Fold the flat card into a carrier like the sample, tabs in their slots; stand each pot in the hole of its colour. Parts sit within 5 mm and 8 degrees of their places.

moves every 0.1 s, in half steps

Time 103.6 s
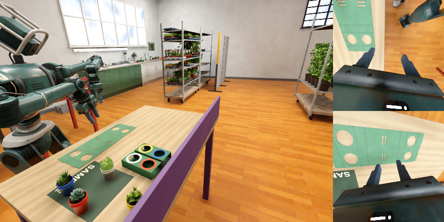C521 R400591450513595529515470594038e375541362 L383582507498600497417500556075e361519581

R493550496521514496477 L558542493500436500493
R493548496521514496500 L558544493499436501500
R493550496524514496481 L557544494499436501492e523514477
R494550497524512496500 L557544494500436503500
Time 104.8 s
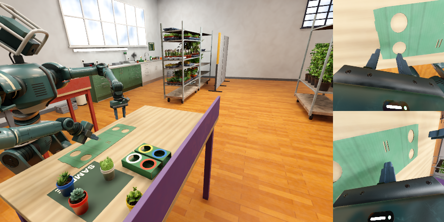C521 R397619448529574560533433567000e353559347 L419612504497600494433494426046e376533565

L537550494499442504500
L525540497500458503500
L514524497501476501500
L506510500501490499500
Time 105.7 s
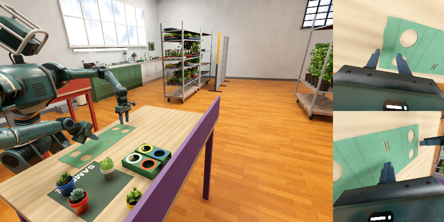C521 R397619448529574560532433567000e353559347 L423620503497600493456493410046e379539560

R504542499e504512507 L507538499
R506546500e506514508 L504540499
R504534501e503514508 L501528499
R501520501e501510504 L499514499
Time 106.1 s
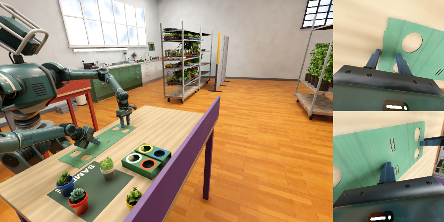C521 R397626448530574561532433567000e353562349 L424627503497600494456493410046e380542558

Re503506503
hold
L499508499
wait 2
L497506494
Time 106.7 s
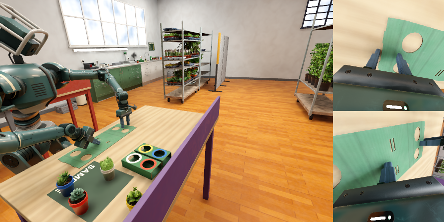C521 R397626448530574561532432566000e353562349 L424627503498600494456494410046e380542558

L494504489
L496504487
L494502489
L497490492
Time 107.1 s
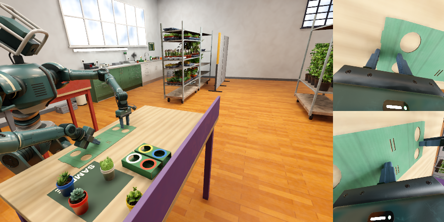C521 R397626448530574561532432567000e353562349 L424627502498600495456494410047e380542557

L497474494
L496458490
L493448487
L490440479
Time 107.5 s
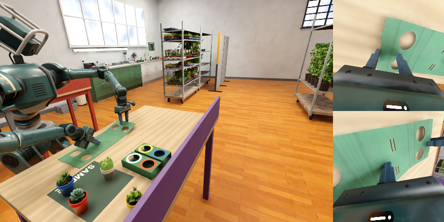C521 R397626448529574561532433567000e353562349 L423617501498600494456494410047e380538559

L487436473
L483440466
L483454466497500503500
L496494493493500504500
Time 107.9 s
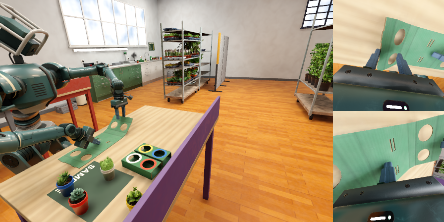C521 R397626448529574561532432567000e353562349 L421606495497600494457493410047e380532558

L511534523489500506500
L520560537487500507500e490532521
L518566533489500506500e491538514
L513562521493500504500e496538504
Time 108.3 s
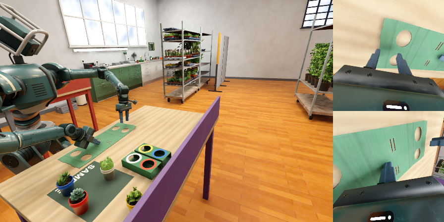C521 R397626448529574561532432566000e353562349 L424618502493599486457484411046e378539561

L506558511496500501500
L503536503
L501514501
hold
hold
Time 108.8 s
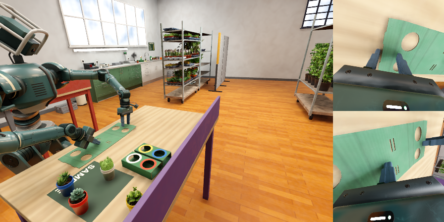C521 R397626448529574561532432567000e353562349 L424625503493599485457483411046e378543561

L500500500499500501500
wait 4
L503502500
hold
hold
hold
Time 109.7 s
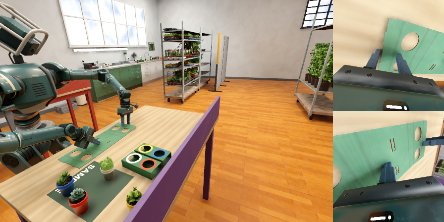C521 R397626448529574561532432567000e353562349 L424625503493598484457482411046e378544561

L497506492
L494508483503500500500
L496510487514500494500
L497508494524500487500
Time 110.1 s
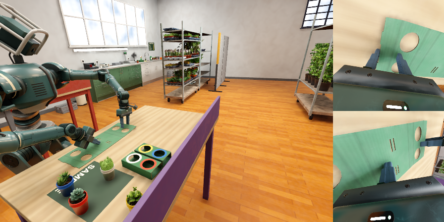C521 R397626448529574561532433567000e353562349 L424626502496600491457490410047e379543559

L499506496521500490500
L499506496514502494500
L497504494517502492500
L497498492524500487500
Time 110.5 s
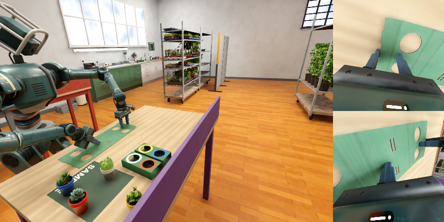C521 R397626448529574561532433567000e353562349 L424626502503600506457507410047e381540554

L496496490528500486500
L496496487524502487500
L492492480510502496500
L487486473493502504500
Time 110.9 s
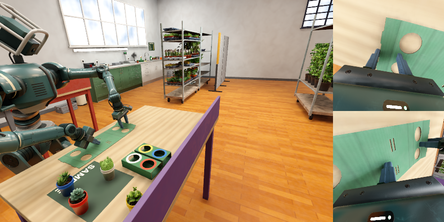C521 R397626448529574561532433567000e353562349 L424623501510598519458521412049e384537548

L483484466480502511500
L479484459475502514500
L477492455470502516500
L480500460470500516500
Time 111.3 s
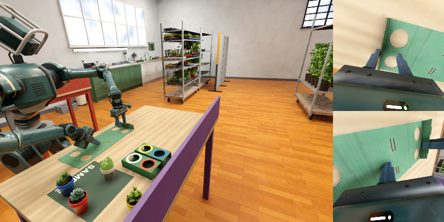C521 R397626448529574561532433567000e353561349 L420620494502600503456503410047e383537551

L486510469475500514500
L489514475477500511500
L490520479483500508500
L493526484487500507500
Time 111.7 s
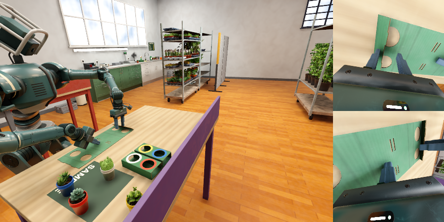C521 R397626448529574561532433567000e353561349 L418622490495599490457489410046e382541554

L496528490
L499526496
L500518500
L501508501
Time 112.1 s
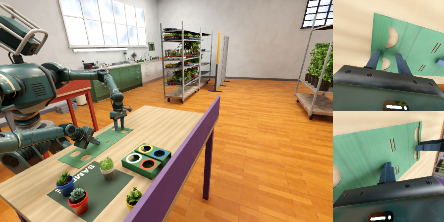C521 R397626448530574561532433567000e353561349 L418625488495599488457487411046e381543553

L504492507
L507474516
L511462525
L517460531499500501491e493474521
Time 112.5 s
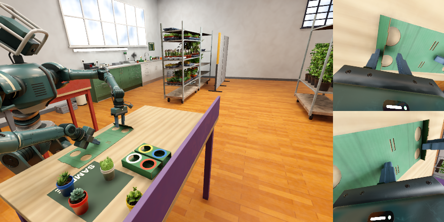C521 R397626448529574561532433567000e353561349 L419619492494599488457486411046e381541556

L518468535e490480524
L521478538496500501478e489490525
L518490535493500504500e489500523
L518496533490500504482
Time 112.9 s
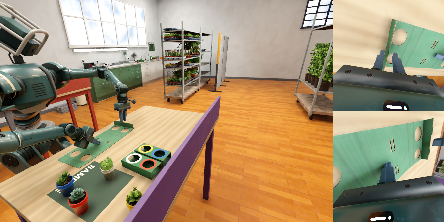C521 R397626448529574561532433567000e353562349 L423615499493599485457483411024e378538561

L516504527490500504500
L514508525492500506484
L513506521492500506500
L511506517490500504500
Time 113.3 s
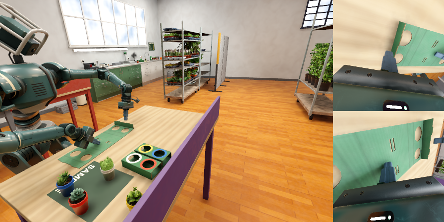C521 R397626448529574561532433567000e353561349 L426615505489597477458474413000e377541564

L507506510
hold
hold
hold
hold
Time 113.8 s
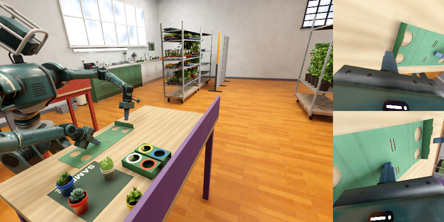C521 R397626448529574561532433567000e353561349 L426616506488596475458472414000e376542565

L497520494497500503500
L494538486493500504500
L492546483493500504500
L493540484493500504500
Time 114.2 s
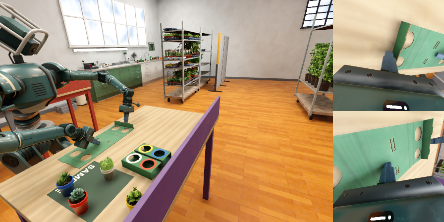C521 R397626448529574561532433567000e353561349 L424623503486595471459468415000e376546563

L494524486
L494510489
L499502493
L499500496
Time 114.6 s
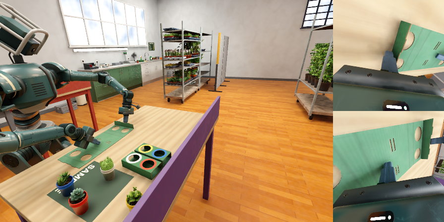C521 R397626448529574561532433567000e353561349 L424625501485594470459467415000e377548562

L497496494494500503500
L497490494487500504500
L497484492480502508500
L496478490475502514500
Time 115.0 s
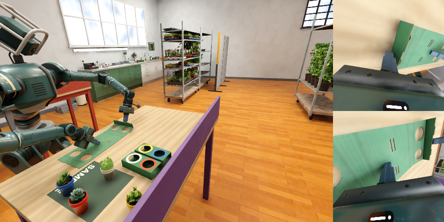C521 R397626448529574561532433567000e353561349 L423622501481590461460457419000e376549564

L494474486469500517500
L492470483466500517500
L492468480466500517500
L489466477465500518500
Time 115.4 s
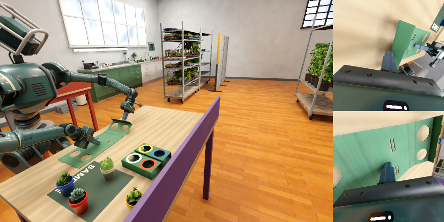C521 R397626448529574561532433567000e353561349 L422616498472575441467434432000e374553565

L486462469470500516500
L482460462477502511500
L473456448487502507500
L466460435494500503500
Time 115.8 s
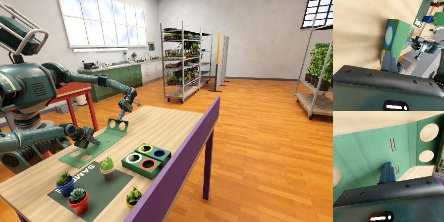C521 R397626448529574561532433567000e353561349 L418607489467565431472424442000e374555565

L462470425
L461482424
L462496422e513494482
L465510428
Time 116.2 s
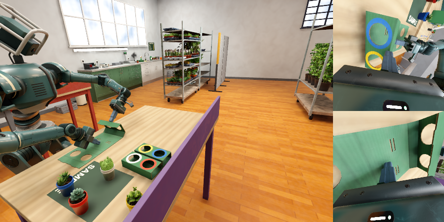C521 R397626448529574561532433567000e353562349 L410604473467565431472424442000e375554563

L473518442
L480520460
L490514479
hold
